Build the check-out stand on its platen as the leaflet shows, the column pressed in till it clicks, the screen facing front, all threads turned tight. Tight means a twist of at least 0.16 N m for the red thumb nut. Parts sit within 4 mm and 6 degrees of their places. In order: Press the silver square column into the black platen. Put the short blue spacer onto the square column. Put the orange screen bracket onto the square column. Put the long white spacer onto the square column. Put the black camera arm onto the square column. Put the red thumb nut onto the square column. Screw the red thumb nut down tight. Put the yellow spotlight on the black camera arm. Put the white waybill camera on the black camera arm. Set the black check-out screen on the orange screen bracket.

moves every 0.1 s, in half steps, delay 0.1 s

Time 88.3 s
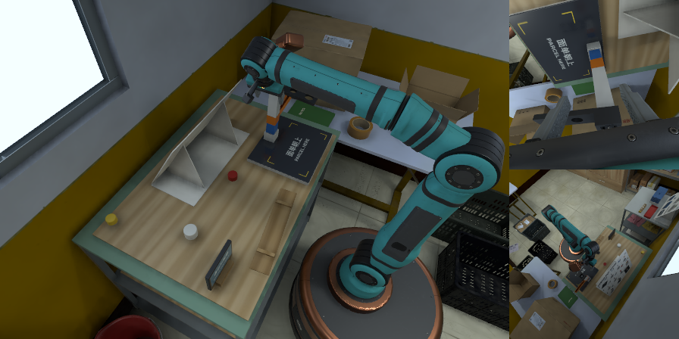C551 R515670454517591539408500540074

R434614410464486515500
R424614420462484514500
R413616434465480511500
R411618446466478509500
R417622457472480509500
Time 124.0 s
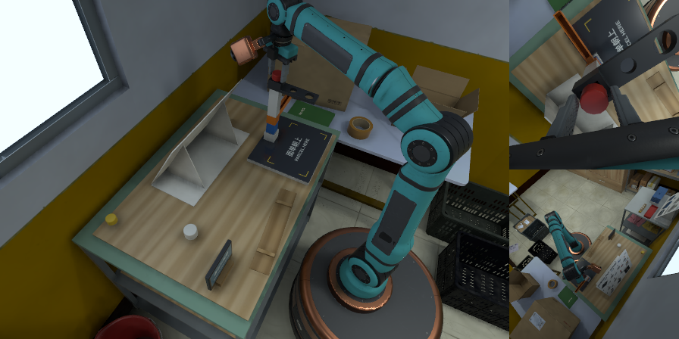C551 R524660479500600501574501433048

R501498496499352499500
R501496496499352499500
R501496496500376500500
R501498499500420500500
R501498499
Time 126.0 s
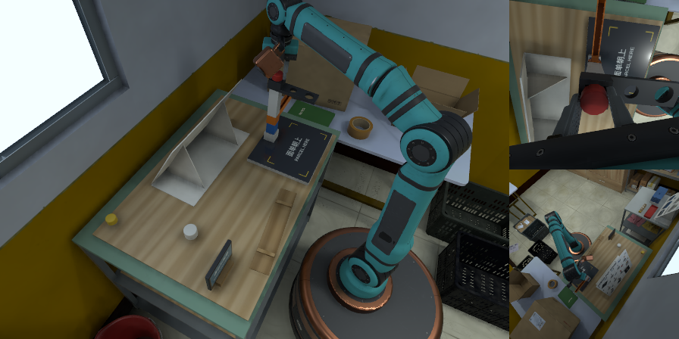C551 R524660480501600500595500469037

R500498497500642503500
R500498497500642503500
R500498497501644501500
R500498497501644501500
R500498497501644501500
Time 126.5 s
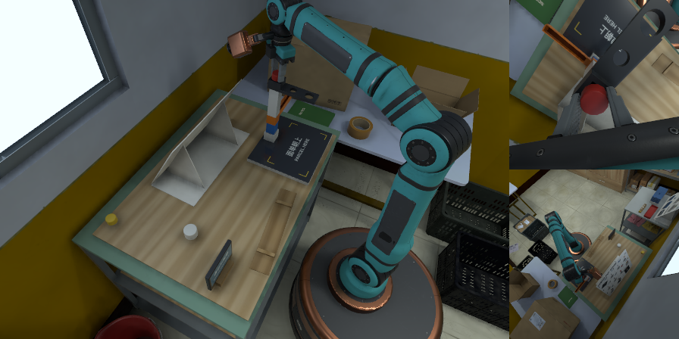C551 R524660479501600500535500406037

R500498497501642501500
R500498497501642501500
R500498497501642501500
R500498497501644501500
R500498500503644500500
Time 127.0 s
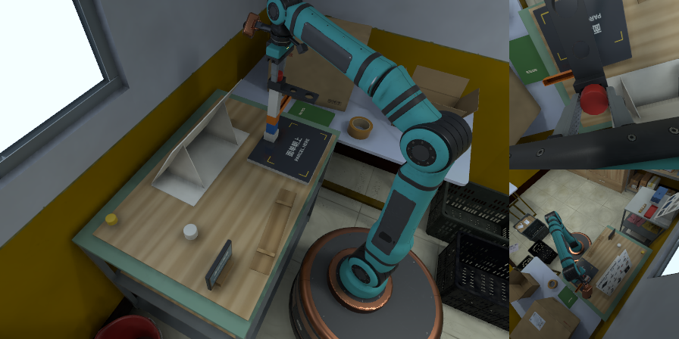C551 R524660479500600499433500426037

R500498500503644500500
R500498500503642500500
R501498499503642500500
R501498499503642500500
R501498499503644500500
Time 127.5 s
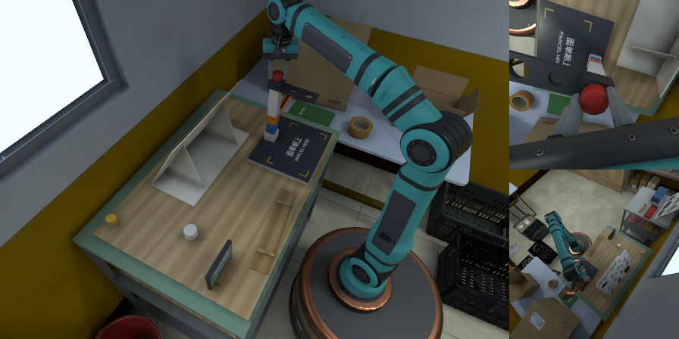C551 R524660479500600500401500516037

R501498499501644499500
R501498499500644500500
R501498499500636500500
R501498499500600500500
hold
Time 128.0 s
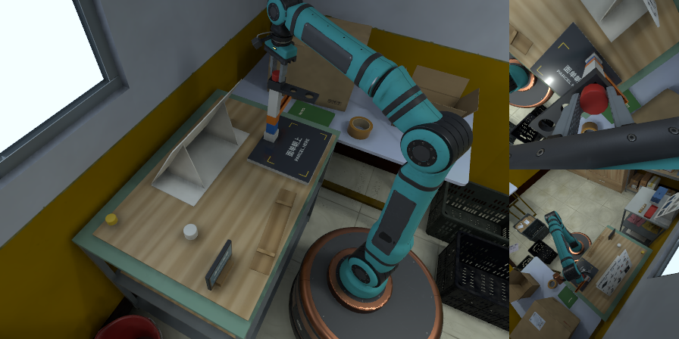C551 R524660479500600500455499589038

hold
R501498499500508500500
hold
hold
hold
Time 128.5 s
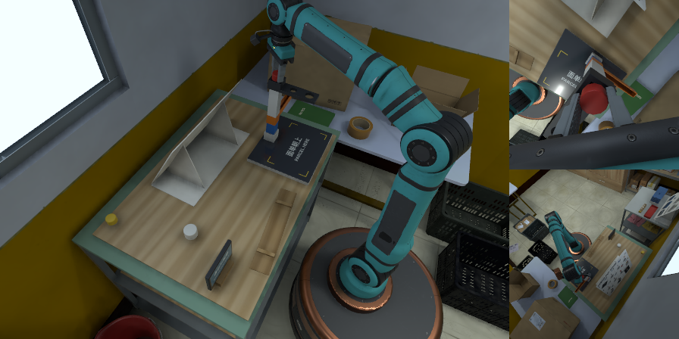C551 R524660479500600500463500593037

R500496497500502500511
hold
hold
hold
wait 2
R497478494500500500520
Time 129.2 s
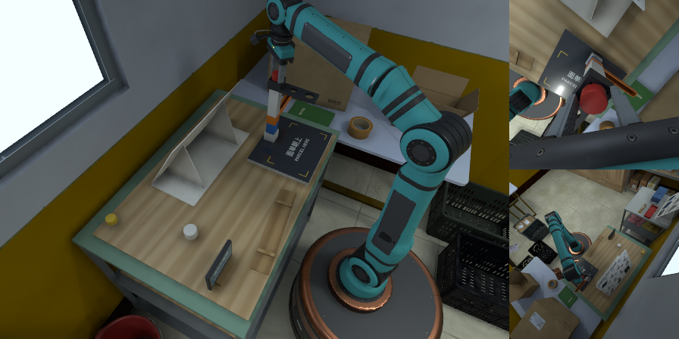C551 R524660479500600500464500593048

R490458490501496499500
R465442475503488497500
R438444458504480496500
R409460439504470493500
R391478427505464491500
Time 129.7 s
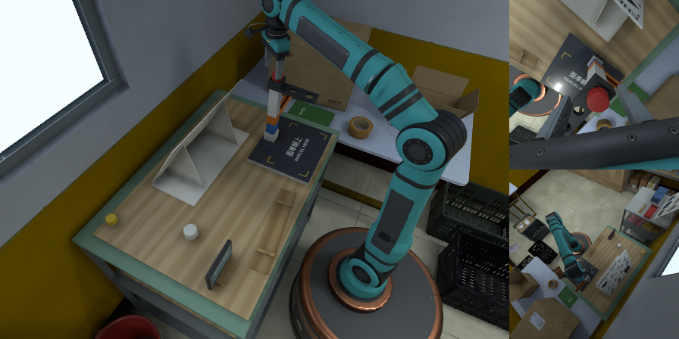C551 R517652476502600502457499590068

R382494418505458489500
R379504416507458490500
R380510414508456488500
R380514414510456490500
R382516413512456490500
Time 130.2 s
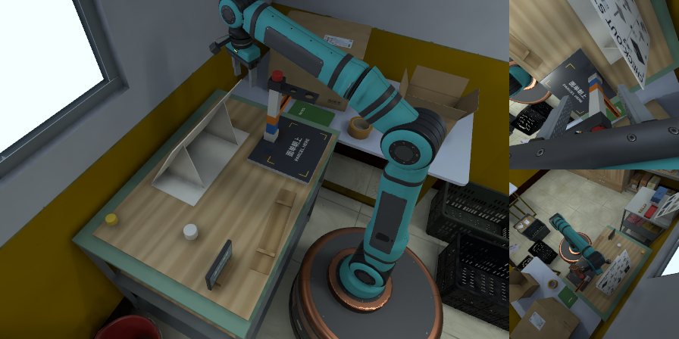C551 R491652459509599509431500573068

R382520413511454491500
R383524411514454491500
R384524413513454493500
R384526413514454494500
R384528413514454494500
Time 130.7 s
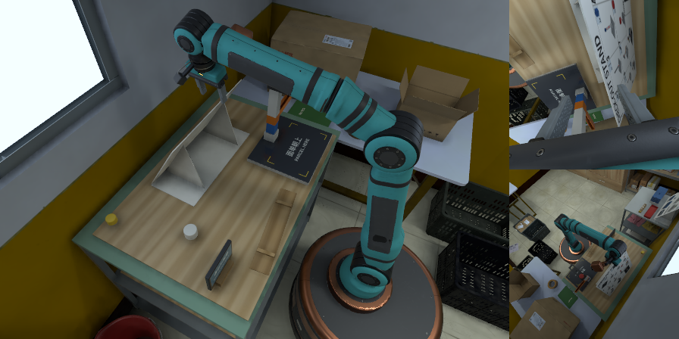C551 R468657442511597521412500548068

R384530413515454495500
R384534413515452495500
R386534411515452495500
R387538410516452498500
R387540410514452500500
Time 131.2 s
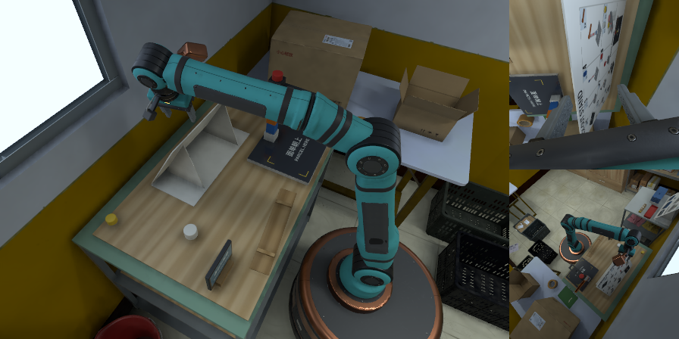C551 R444664424506594535401501516068

R390546410516452501500
R396554409514454502500
R400564411514456502500
R406572411513458504500
R411580413513458504500
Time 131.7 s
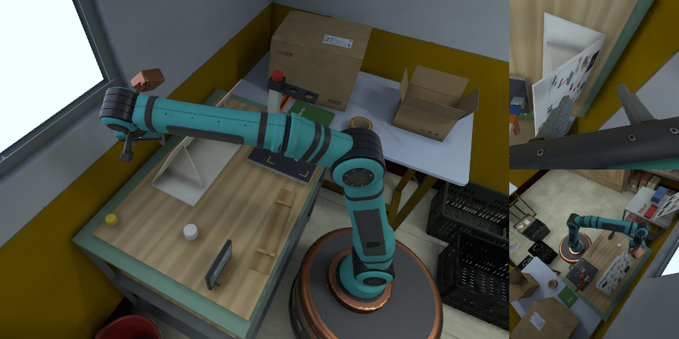C551 R425674408495590544401501488068

R416588415510460504500
R423594416509462505500
R428600418509466505500
R433606420509468505500
R437608421507470507500
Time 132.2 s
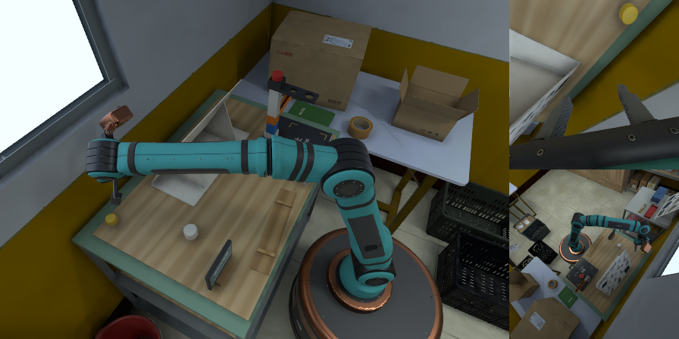C551 R406695389480586548408501460068

R439610422506470506500
R440612427506470506500
R444606434506472506500
R453590453504478504500
R465570473502486504500
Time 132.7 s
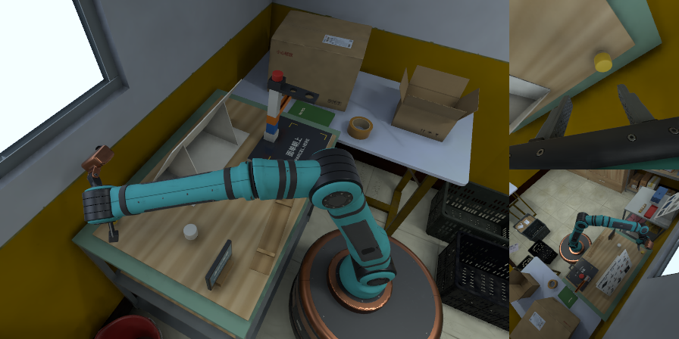C551 R394717374468583547418501443068

R480540492
hold
R499506501
hold
hold
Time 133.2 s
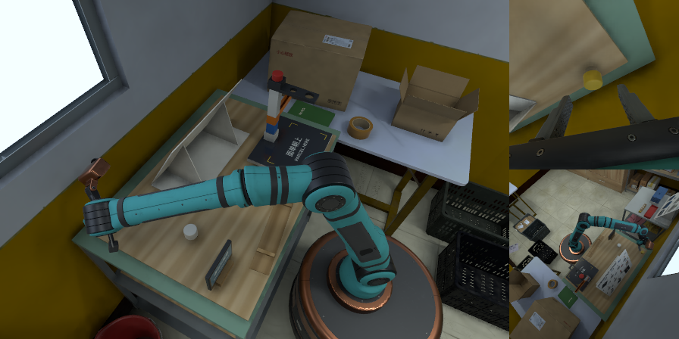C551 R391722373466582546419500441068

hold
hold
hold
R504494504
hold
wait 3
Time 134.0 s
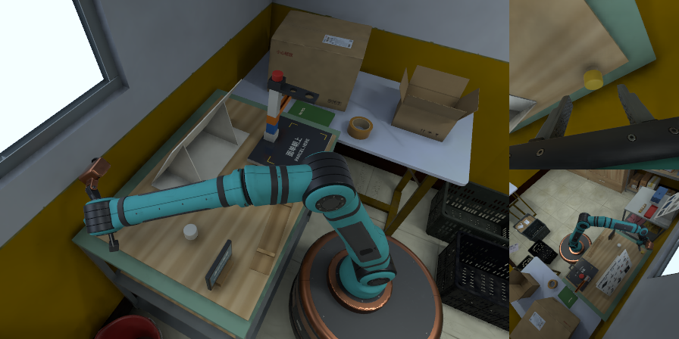C551 R391722373466582546419500441068

R496510507
R492522514503502500500
R485540522
R484548526
R485546524500502500500
R489538520
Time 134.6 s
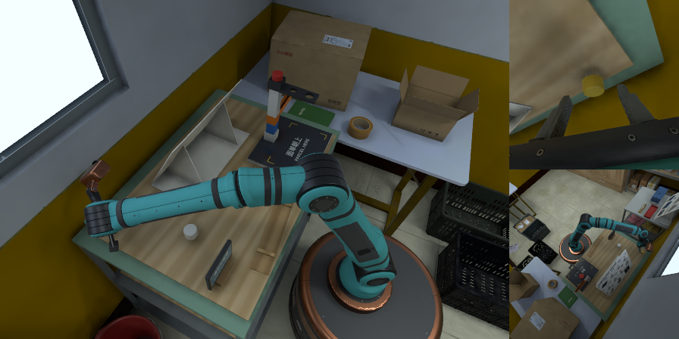C551 R389730377467582547419501442068

R495522511
hold
hold
hold
R501496501500500500460
R501496501500500500460
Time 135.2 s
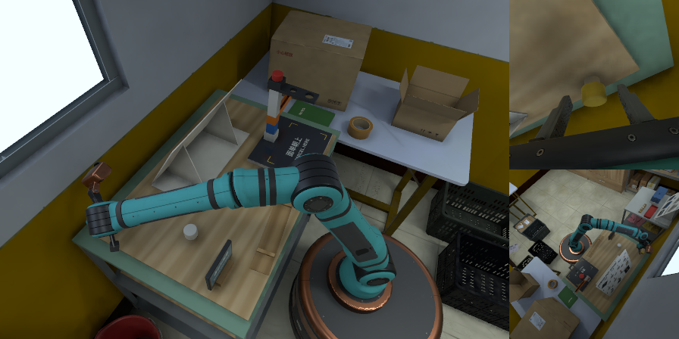C551 R388733379467582547419501442068

R501496501500500500460
R503498500499500501460
hold
hold
R503498500500500500500
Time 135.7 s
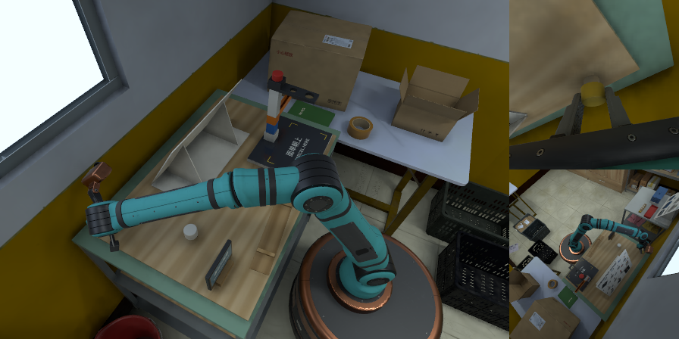C551 R388733379467582547419500442032

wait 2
R507478501
R516458504
R538434509500498500500
R565424512500496500500
R595424519500494500500
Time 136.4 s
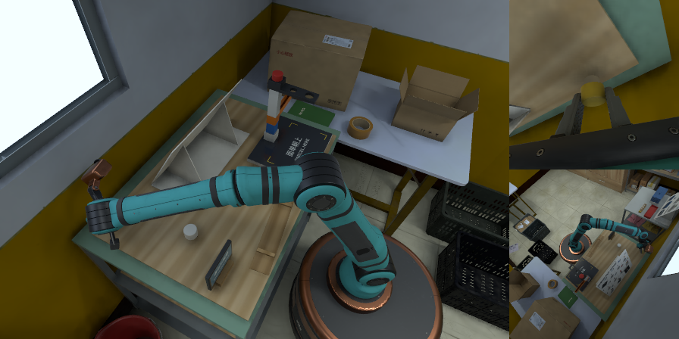C551 R389728379467582547419500442032

R615426524497492500500
R625430528497492500500
R630430532499492499500
R628430536499494499500
R627430540
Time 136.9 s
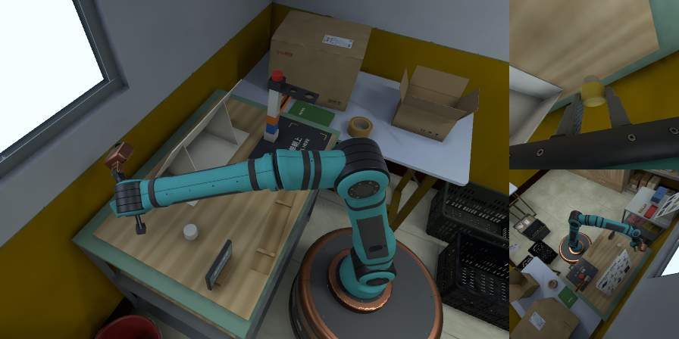C551 R410714383464582544422499438032

R624430549
R622430555499502499500
R619428560
R618428565499504499500
R616428569499506499500
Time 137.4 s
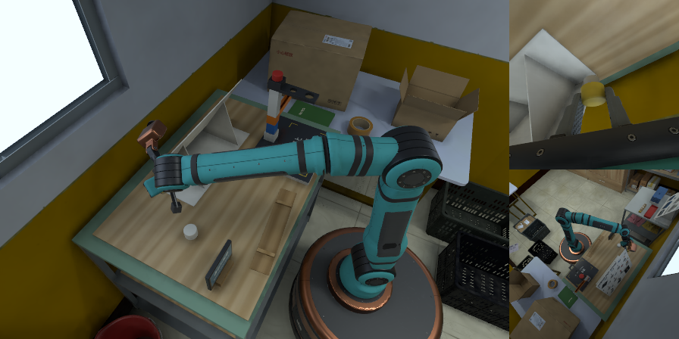C551 R435701393464583543423499437032

R614428572499508499500
R612428573499508499500
R611428578500508497500
R610428579501508499500
R610430579501508499500
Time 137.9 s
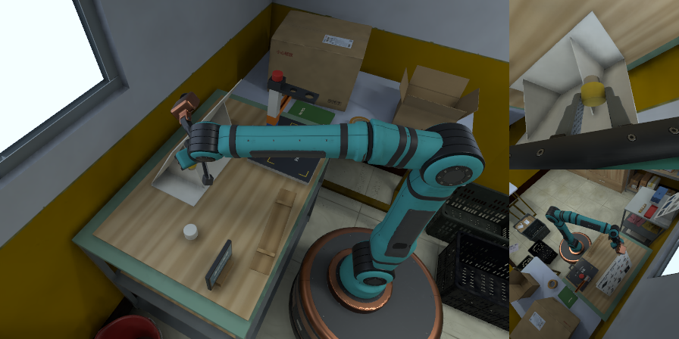C551 R459685409467584544420499440032

R608430581501508501500
R607430582501506501500
R607430582501506501500
R606430583503504500500
R604432585504502501500
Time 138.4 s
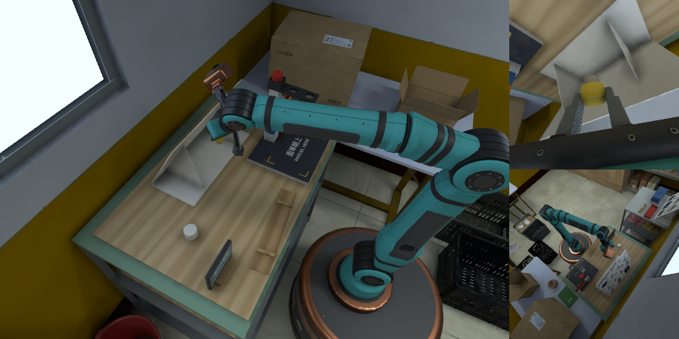C551 R480672425468583545417499444032

R604432585
R603434586506500503500
R604434588506500503500
R603436589506498503500
R604440591506498503500
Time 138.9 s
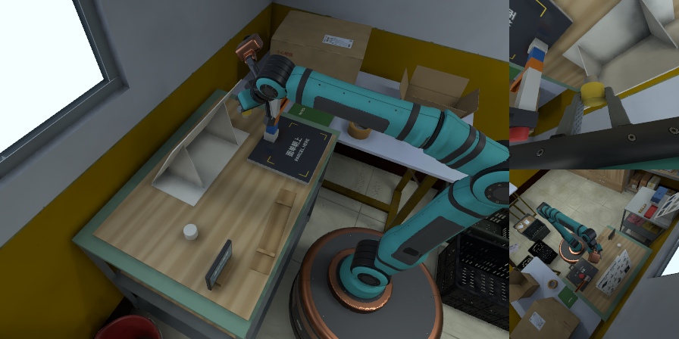C551 R501659442467582547417499444032

R606446592506498503500
R607454593506498503500
R610470593503496500500
R609488592
R604512585499496499500
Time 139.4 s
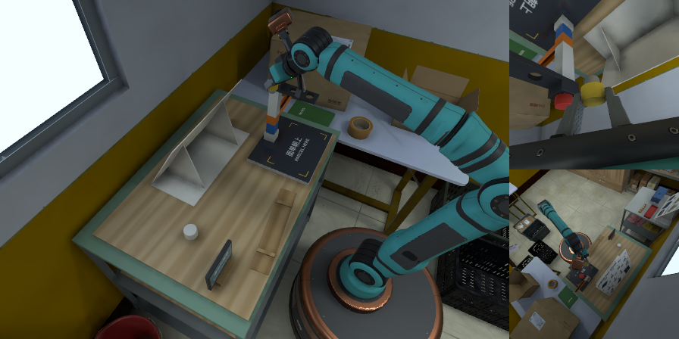C551 R520651459465580548419499442032

R593530574
R569540555499498499500
R546542536
R525532518500500497500
hold
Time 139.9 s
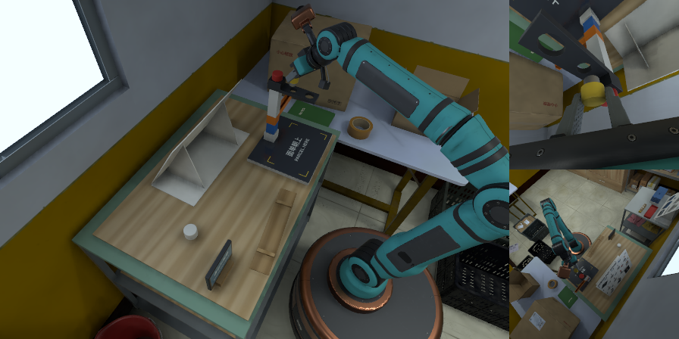C551 R537656473464581546420499440032

hold
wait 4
R500498497
hold
R500500497
hold
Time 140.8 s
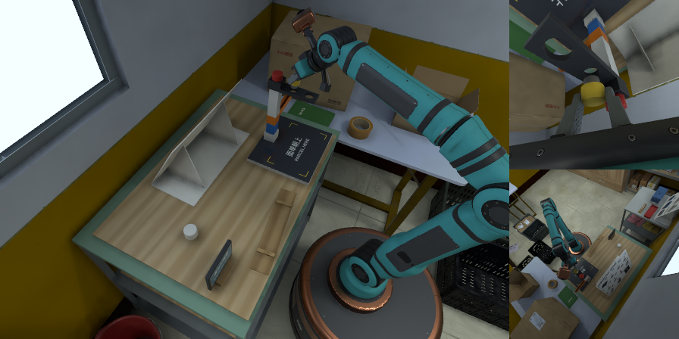C551 R537658474465581547420499440032

hold
hold
R501506496497500500500
R503514494
R501524496
R503526497
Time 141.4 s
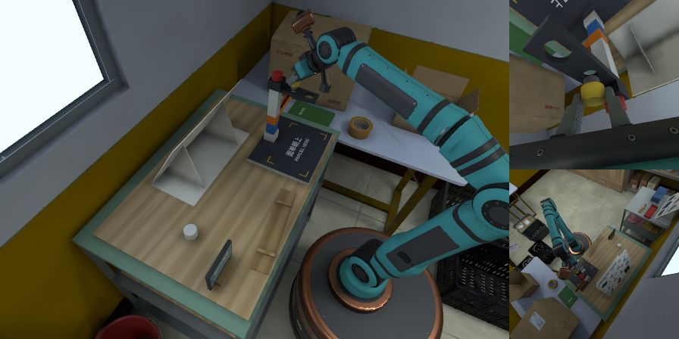C551 R537659473465582546420499440032

R501526499
R501522499
R501514499
hold
hold
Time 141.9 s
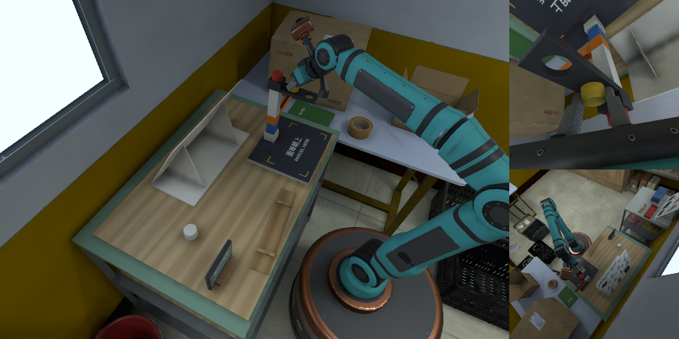C551 R537665473465582545420499440032

hold
R501500499500500500528
hold
hold
hold
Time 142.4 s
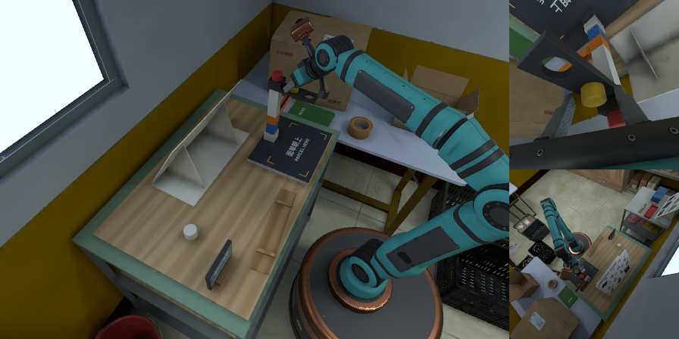C551 R537665473465582546420499440060

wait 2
R504480487500498500518
R502462474500496500500
R489452445499492499500
R471458417499486499500
R449478394497480497500
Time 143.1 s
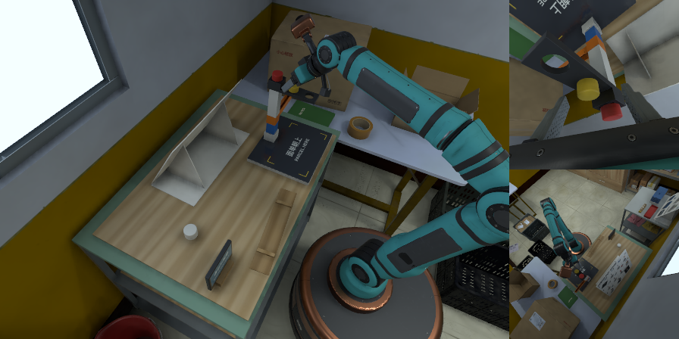C551 R536659467464582544422499438078

R435500380497474497500
R427526376497468497500
R427548376496462499500
R430564379494458497500
R433576384494456497500
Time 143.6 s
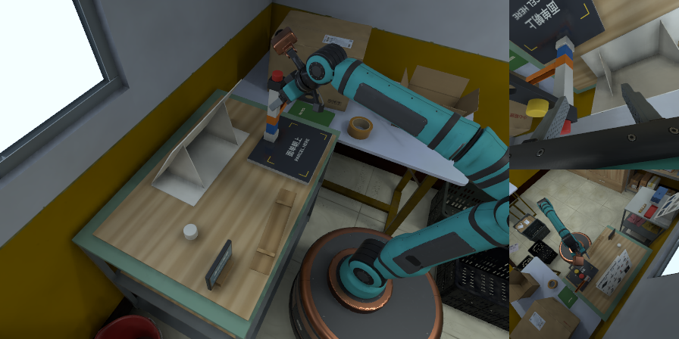C551 R522664443457584534437500422078

R432580389497456497500
R431582390497458497500
R428580390497460497500
R425580390496462499500
R422576390497464500500
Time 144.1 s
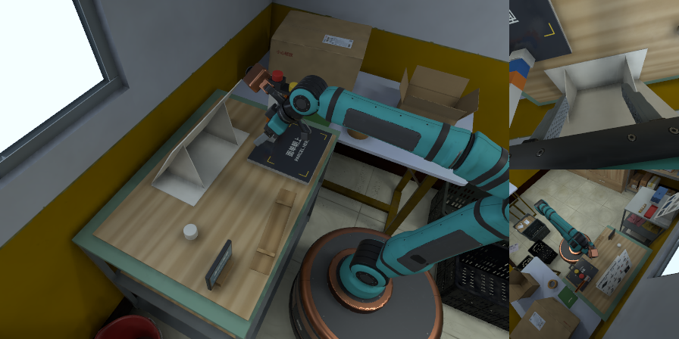C551 R508680422452585520461500408078

R421576392497468500500
R419572393499470499500
R417572393499472499500
R417570393499472499500
R415570395499474499500
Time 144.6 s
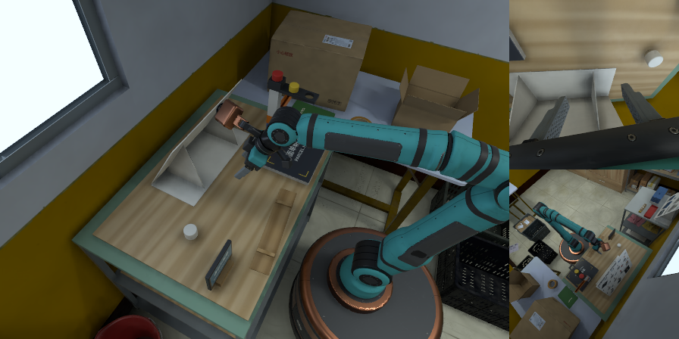C551 R493693403450586511479500402078

R415568395497478500500
R414568396497480500500
R412566395497484500500
R412566398500488500500
R414566402500490500500
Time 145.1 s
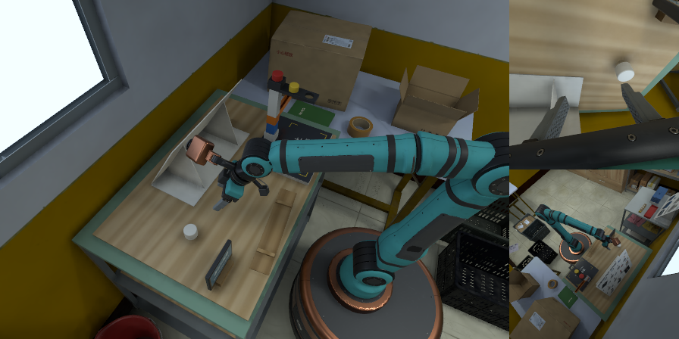C551 R474708380450587503494500400078

R417564410499492501500
R432558430
R449548452
R471532475499498501500
hold
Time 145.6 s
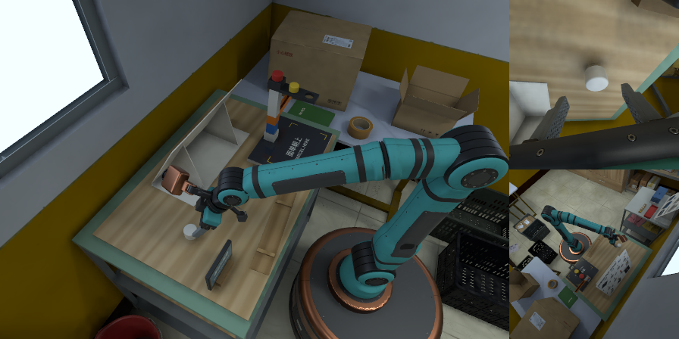C551 R461720367450587501497500400078

hold
R500498500
hold
hold
hold
hold
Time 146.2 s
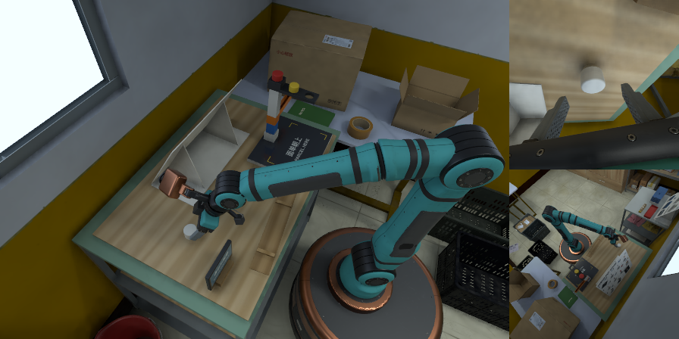C551 R460720367450586501498500400078

R503498503
hold
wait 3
R494512500
R486528500
R476548502
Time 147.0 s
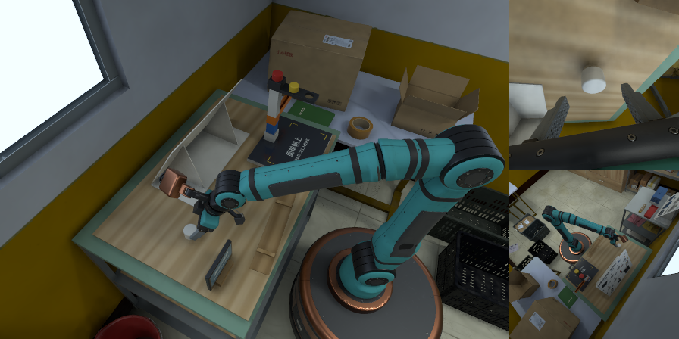C551 R460721367450586501497500400078

R472558501
R475554501
R480544501
R489526500
hold
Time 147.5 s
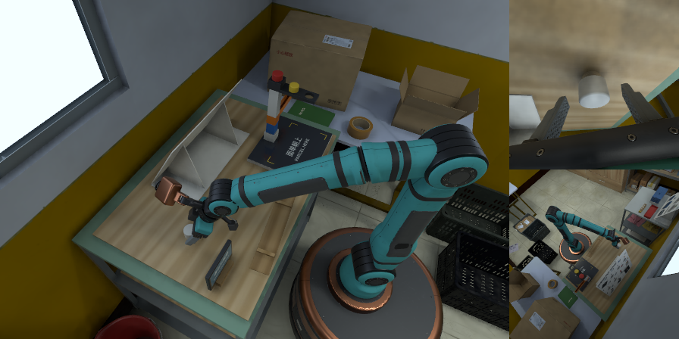C551 R454732367450587501498500400078

hold
hold
R503498500500500500460
R501498501500500500460
R501498501500500500460
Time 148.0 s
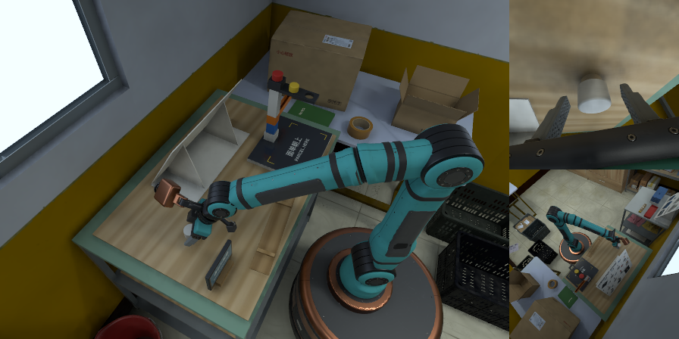C551 R454733367450586501497500400064

R501498501500500500460
R503498500500500500490
R503498500501500501490
R503498500501500501490
hold
hold
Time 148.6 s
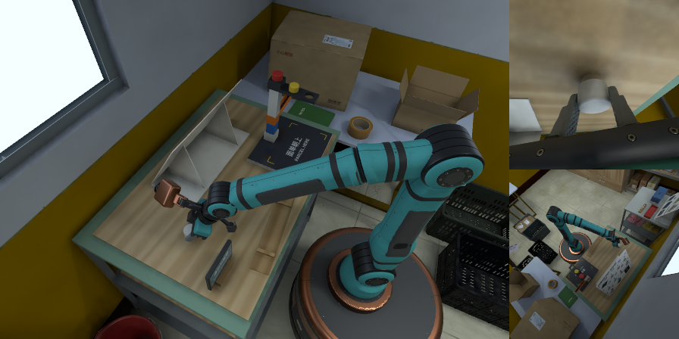C551 R454733367449586501497500400042

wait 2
R503478503
R507458507499502499500
R520430519500504500500
R533414532500506500500
R551402551500512500500
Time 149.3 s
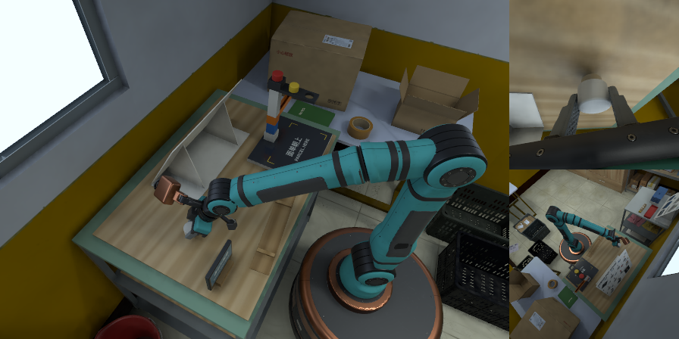C551 R455727369450587502496500400042

R563402565500516500500
R574404579499524499500
R580408584499528499500
R583412590500534497500
R586416592501538499500
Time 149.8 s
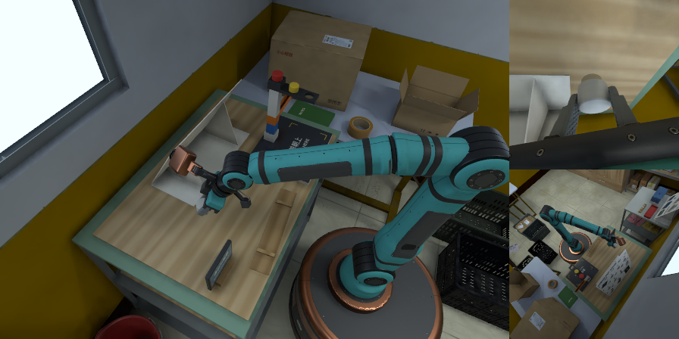C551 R468708382451587507483499401042

R589418592501540499500
R590420594501542499500
R590422594500542497500
R590422594501540499500
R590422591501538499500
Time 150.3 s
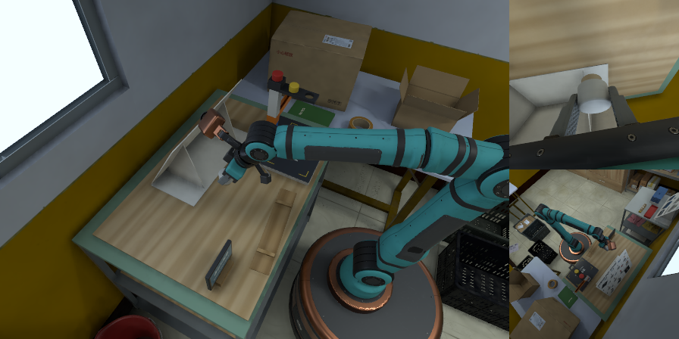C551 R485692400455587520457498410042

R593422591501534499500
R593422591501532499500
R593424591503528500500
R592424590503526500500
R593424588503522500500
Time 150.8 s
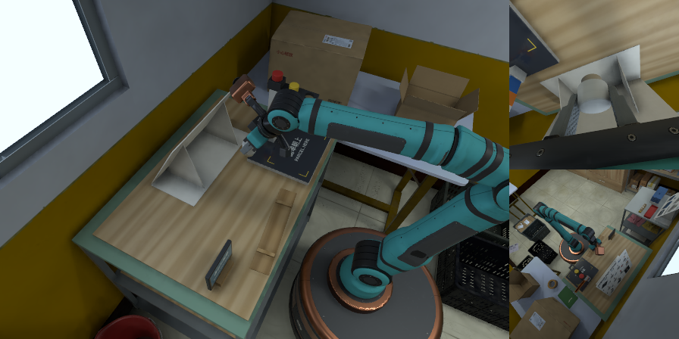C551 R503677419461587529438498421042

R592422590503520500500
R593424588504518501500
R594426589504518501500
R596430591504516501500
R596434594503516500500
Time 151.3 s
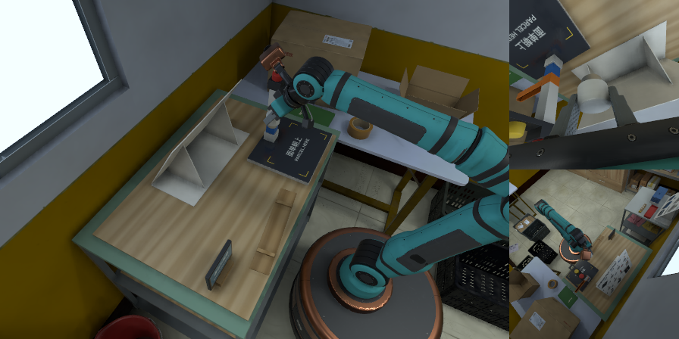C551 R521663436464587535428498430042

R597440595503518500500
R599454599503518500500
R599470602503518500500
R593492599503518500500
R582512591501516499500
